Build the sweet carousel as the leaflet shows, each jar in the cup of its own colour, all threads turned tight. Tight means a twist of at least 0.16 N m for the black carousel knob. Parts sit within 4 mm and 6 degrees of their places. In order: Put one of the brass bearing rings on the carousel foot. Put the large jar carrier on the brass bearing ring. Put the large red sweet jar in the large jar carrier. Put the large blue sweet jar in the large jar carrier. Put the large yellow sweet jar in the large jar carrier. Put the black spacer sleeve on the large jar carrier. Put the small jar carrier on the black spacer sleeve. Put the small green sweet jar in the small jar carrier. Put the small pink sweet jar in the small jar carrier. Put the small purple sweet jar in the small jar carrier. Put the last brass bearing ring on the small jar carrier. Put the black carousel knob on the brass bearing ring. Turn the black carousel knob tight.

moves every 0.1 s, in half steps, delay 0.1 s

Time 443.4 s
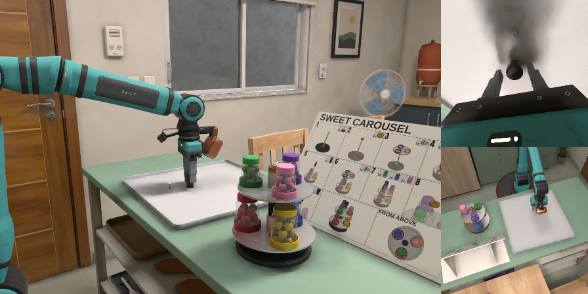C513 R478594525500600500462500593042

R498498499500500500490
R498498499500500500490
R498498499500500500490
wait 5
R499484497500502500500
R500466494
R508436480500506500500
R517410464500508500500
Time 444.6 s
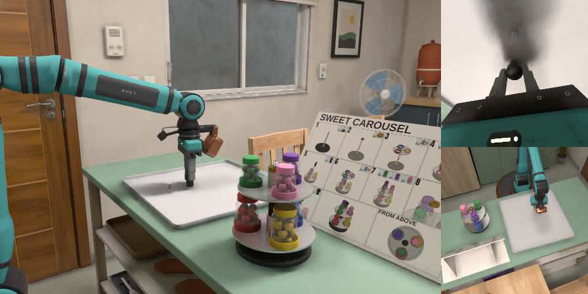C513 R478592525500600500463500593032

R527396442500512500500
R535392424500514500500
R542398407500514500500
R546404397500514500500
R550412390500514500500
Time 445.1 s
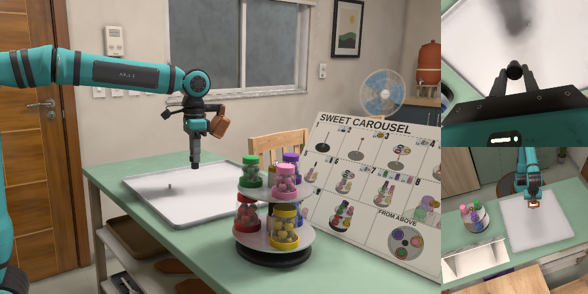C513 R484573512500600501471499596032

R553418386498516499500
R554424382498516499500
R555430380498516500500
R555434377498514500500
R557438375498514500500
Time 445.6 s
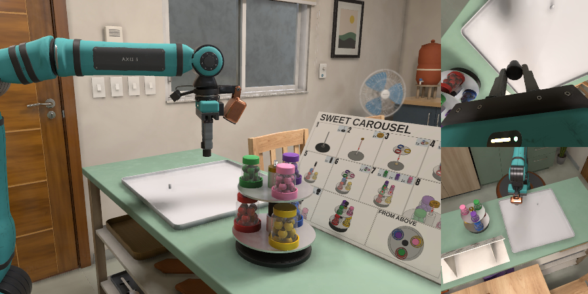C513 R495558490500600501481499598032

R558442375498514500500
R560446374498516500500
R559448373498516500500
R559452372498516500500
R558454369498516500500
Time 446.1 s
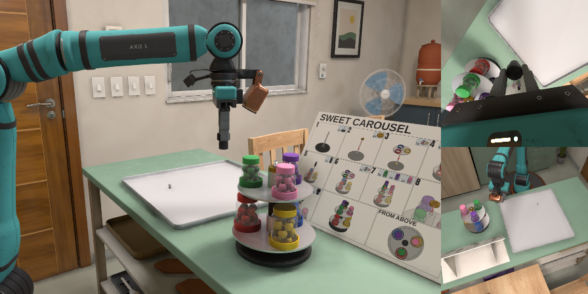C513 R506548466500600501491499600032

R559458370498516500500
R558464375500516500500
R555470384500516500500
R546480399498516500500
R536486416498514500500
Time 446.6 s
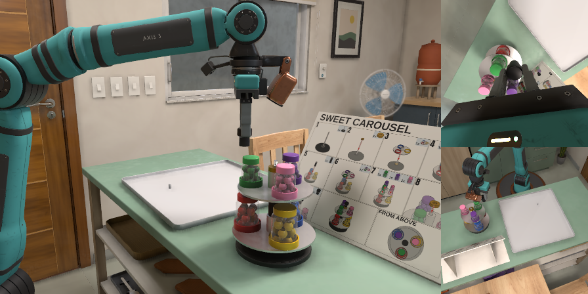C513 R518541442500600501501499600032

R525494441498512500500
R516500461
R509504479500506500500
R503504490
hold
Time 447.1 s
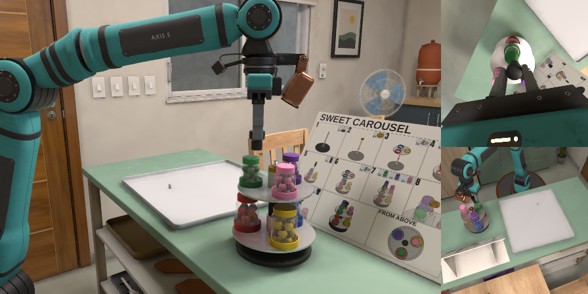C513 R523540432500600500508500600032

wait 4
R496496502
R496496504
hold
hold
hold
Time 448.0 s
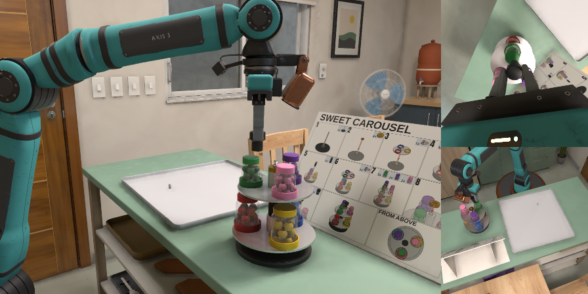C513 R523541432500600501509499600032

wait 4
R508498495
R519498490
R535500483
R544500480
R540504480498502498500
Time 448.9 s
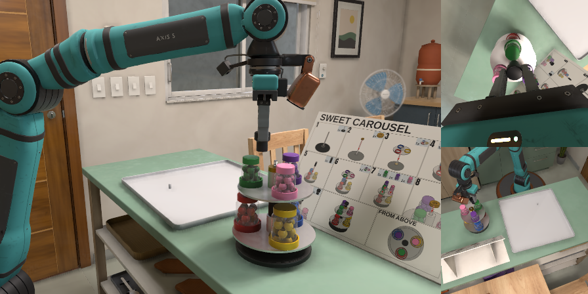C513 R526541430500600501509499600032

R533508485
R517512490
R508514497
R500516500
R498516502
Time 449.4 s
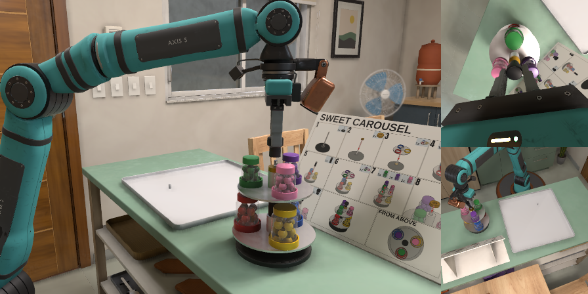C513 R532543428500600500510500600032

R498516500
R498516500
R498512500
hold
hold
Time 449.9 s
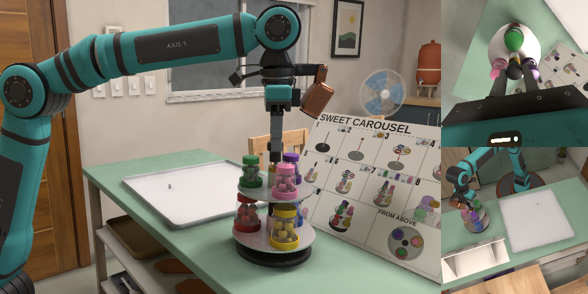C513 R532545428501600500510500600032

hold
hold
R494500501500540500500
R494500501500580500500
R494500501500618500500
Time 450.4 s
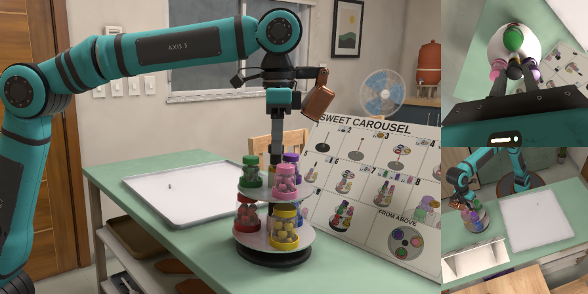C513 R532547428501600500512500599032

R494500501500632500500
R494500502501638502500
R494500502501638502500
R494500503501640501500
R496500502500640500500
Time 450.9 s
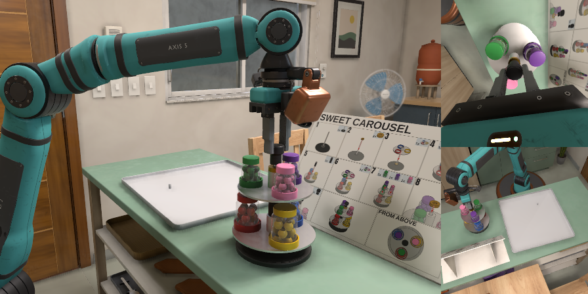C513 R532547428500600500586500551032

R495500502500640500500
R495500503500640500500
R496500502500638500500
R496500502500638500500
R497500503500638500500
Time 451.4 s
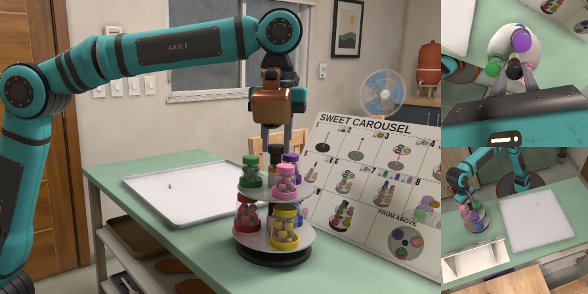C513 R532547428500600499593500462032

R496500502500640500500
R497500502500640500500
R497500503500634500500
R496500502500598500500
R497500501500558500500
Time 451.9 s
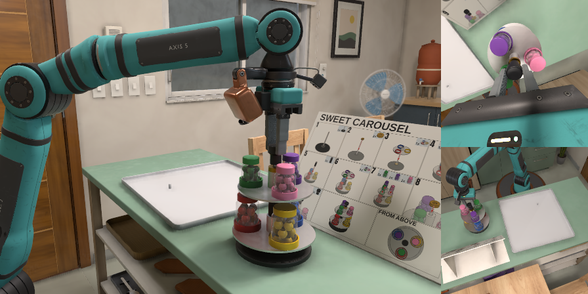C513 R532547428499600500527500404032

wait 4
R498496502
hold
hold
hold
R498498502500500500511
